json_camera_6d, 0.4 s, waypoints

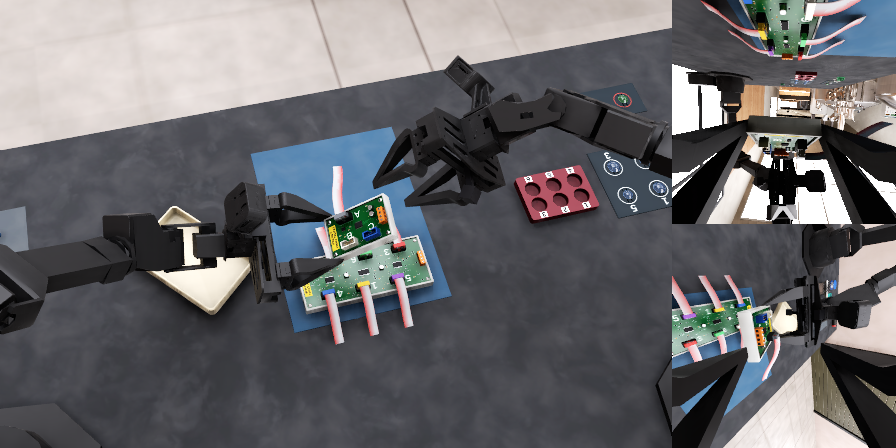R 72 -42 856, -78 39 49, -61 -29 -74, 66. L -7 19 927, 96 -5 29, -18 -88 45, 59. Camera 959, 4 -46 -89
{"right": {"position": [0.072, -0.042, 0.856], "rotation": [0.142, 0.876, -0.460, -0.611, -0.288, -0.738], "gripper": 0.066}, "left": {"position": [-0.007, 0.019, 0.927], "rotation": [-0.230, 0.480, 0.847, -0.179, -0.876, 0.448], "gripper": 0.059}}

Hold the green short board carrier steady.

{"right": {"position": [0.062, -0.018, 0.897], "rotation": [0.180, 0.877, -0.445, -0.604, -0.258, -0.754], "gripper": 0.066}, "left": {"position": [-0.007, 0.019, 0.927], "rotation": [-0.229, 0.478, 0.848, -0.178, -0.877, 0.447], "gripper": 0.055}}
